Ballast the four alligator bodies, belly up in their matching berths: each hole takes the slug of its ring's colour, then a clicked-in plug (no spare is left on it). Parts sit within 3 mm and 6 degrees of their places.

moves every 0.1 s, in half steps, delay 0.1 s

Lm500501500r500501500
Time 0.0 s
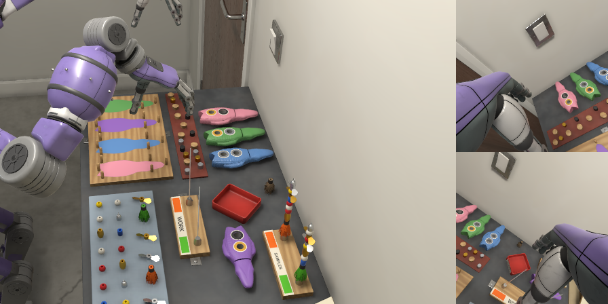C541 R473699514500600500597500523096t515488623i521606624m504606625r487607622e420692453 L462700611500600500403500477096t515512623i521394624m504394625r487393622e390685654

L506512495500504500500t500496501i500505501m500505500r500505500
L516530488500510500500r500505500
L531554478500520500500t500496501
L545572470500530500500r500501500
L551586465500540500500
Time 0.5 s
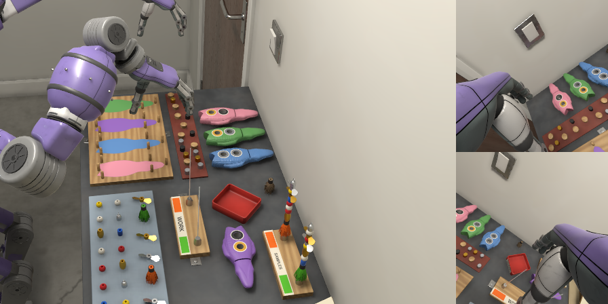C541 R473699514500600500597500523096t515488623i521606624m504606625r487607622e420692453 L466708608500600500401500487094t515508624i521399625m504399625r488398622e392688653

L554592462500548500500
L555594460499552498500e522550483
L555594460499554498500
L556594461499556498500
L556594461499556498500
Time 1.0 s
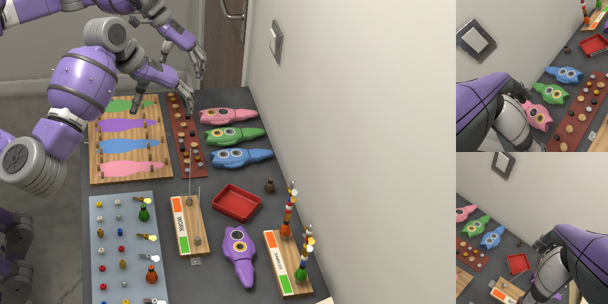C541 R473699514500600500597500523096t515488623i521606624m504606625r487607622e420692453 L480731598499600500405499530093t515507624i521399625m504399625r488398622e398701649

L556594461499552498500
L556594458499548498500
L552586462499540498500
L541570471500528497500
L526548482502518499500
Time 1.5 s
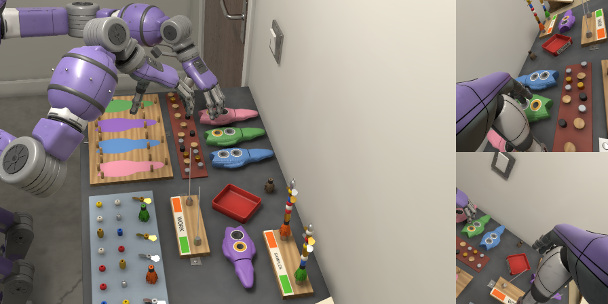C541 R473699514500600500597500523096t515488623i521606624m504606625r487607622e420692453 L494754588499600499425500566093t515507624i521399625m504399625r488398622e408713633

L512520493
hold
hold
hold
B505499498
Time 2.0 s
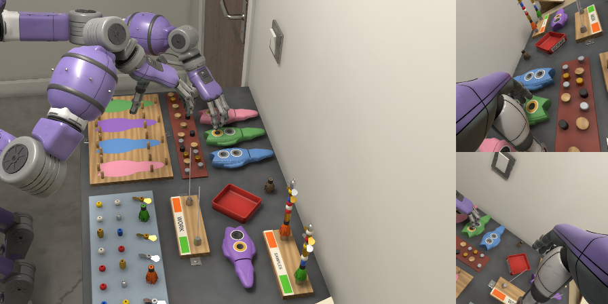C541 R473699515500600500597500523096t515488623i521606624m504606625r487607622e420692453 L496759586500600500429500570093t515507624i521399625m504399625r488398622e411715626

B518497494
B532494489
B539492486
B533493488
B518496494
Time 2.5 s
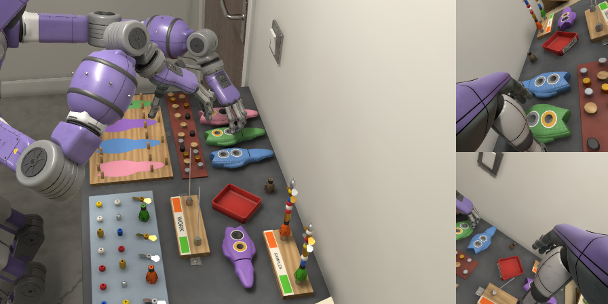C541 R486700511500600500598500520096t515488623i521606624m504606625r487607622e428692451 L511759582499600500431500572093t515507624i521399625m504399625r488398622e424715624

hold
hold
L497498500
hold
hold
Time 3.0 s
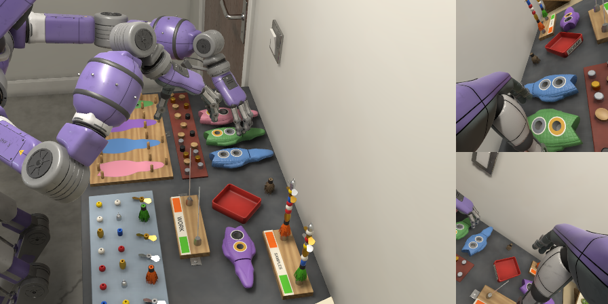C541 R487699510500600500598500520096t515488623i521606624m504606625r487607622e432692450 L513759581500600500431500573093t515507624i521399625m504399625r488398622e429715623

hold
hold
L503522500
L503544500
L503554500
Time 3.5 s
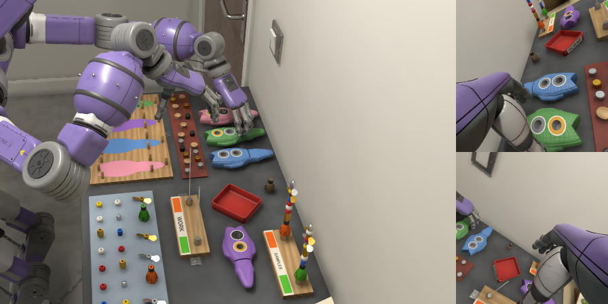C541 R488699510500600500598500520096t515488623i521606624m504606625r487607622e432692450 L514762581500600500431500573093t515507624i521399625m504399625r488398622e429716623

L501544502
L500530500
L500516500
L500506500
hold
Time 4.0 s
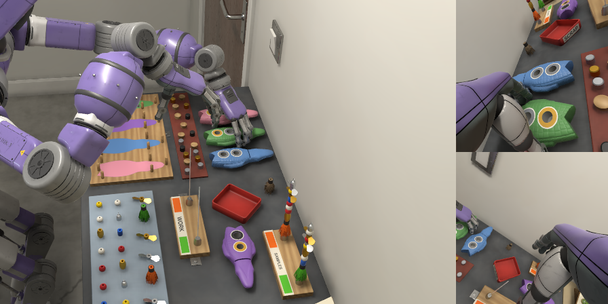C541 R488699510500600500598500520096t515488623i521606624m504606625r487607622e432692450 L514770581500600500431500573093t515507624i521399625m504399625r488398622e429720621

hold
Lt500497500i500503500m500503500r500503500
Lt500495500i500505500m500505500r500505500
Lt500495500i500505500m500505500r500505500
Lt500496500i500505500m500505500r500505500
Lt500495500i500505500m500505500r500505500
Lt500495500i500505500m500505500r500505500
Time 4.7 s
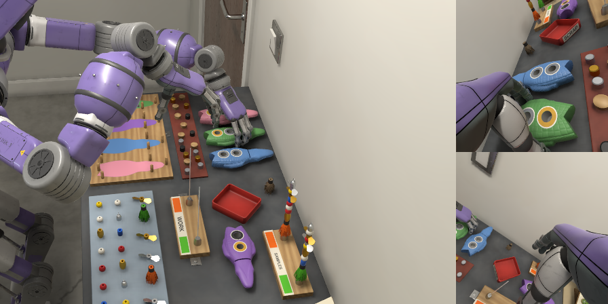C541 R488699510500600500598500520096t515488623i521606624m504606625r487607622e432692450 L514770581500600500431500573081t515501624i521406625m504404625r488404622e429721621

Lt499500500i500501500m500505500r500505500
Lt500501500m500505500r500499500
Lm500505500r500499500
Lt500498500i500501500m499500500r500501500
Lt500489501i500506501m500501500r500501500
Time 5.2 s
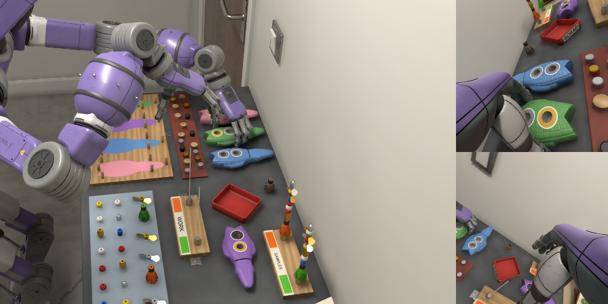C541 R488699510500600500598500520096t515488623i521606624m504606625r487607622e432692450 L514770581500600500431500573077t515502624i521408625m504411625r488407621e429721621

Lt500480501i500510501m500504500r500503500
L500496500t500476500i500513500m501507499r500504500
L500478500
L496456501i499513500m500508499
L475438510r500503500
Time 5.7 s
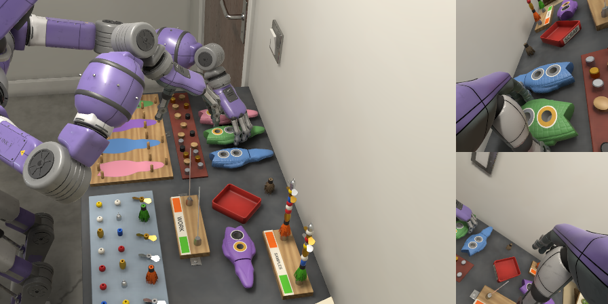C541 R488700510500600500598500520096t515488623i521606624m504606625r487607622e432692450 L514767581500600500431500573073t515499625i521410625m504411625r488409621e429720621

L448438521
L415458534500502500500r500503500e448498605
L392486541e431506613
L382500544498504501500e420508609
L378500545
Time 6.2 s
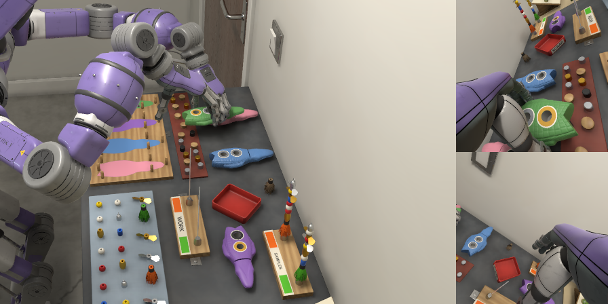C541 R488700510500600500598500520096t515488623i521606624m504606625r487607622e432692450 L495757588501600500432500573073t516499625i521410625m503412625r488410621e419718641

L379502544
L378502545500502503500
L378502545
L378500545
L379500544500502503500
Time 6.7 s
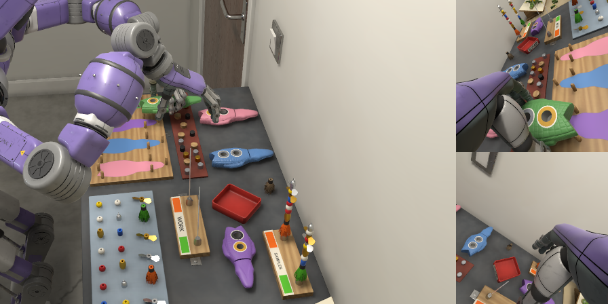C541 R488699510500600500598500520096t515488623i521606624m504606625r487607622e432692450 L464757599501600500433501574073t516499625i521410625m503412625r488410621e395719664

L379500544
L388502542
L397500538t499477499m501507499
L418500531
L443500522
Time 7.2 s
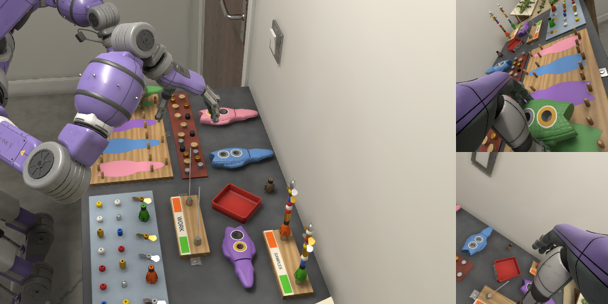C541 R488699510500600500598500520096t515488623i521606624m504606625r487607622e432692450 L435757610500600500434500575073t516499625i521410625m504412625r488410621e365712675

L470502511
hold
L500500500
hold
L500502500
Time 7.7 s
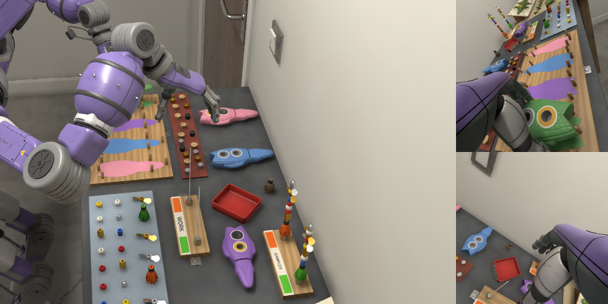C541 R488699510500600500598500520096t515488623i521606624m504606625r487607622e432692450 L430758612500600500434500575073t515499625i521410625m504412625r488410621e357708676

L500516500500506500500
L503532500500510500500
L503540500500508500500
L501536502t498478500m501507500
L497528500
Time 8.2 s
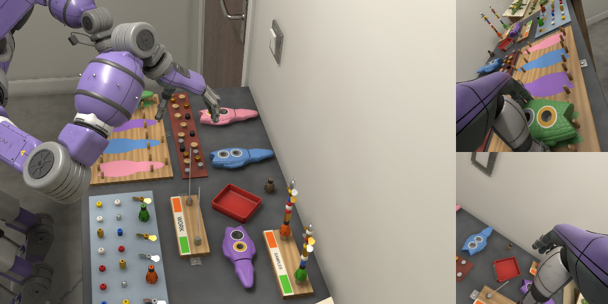C541 R488699510500600500598500520096t515488623i521606624m504606625r487607622e432692450 L430764612499600500438500578073t515499625i521410625m504412625r488410621e358710675

L499518498
L500510500
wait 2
Lt500488501i500506501m500503500r500502500
Lt499500500i500501500m500501500r500501500
Lt500501500i500499500m500499500r500499500
Lt500501500i500498500m500498500r500498500
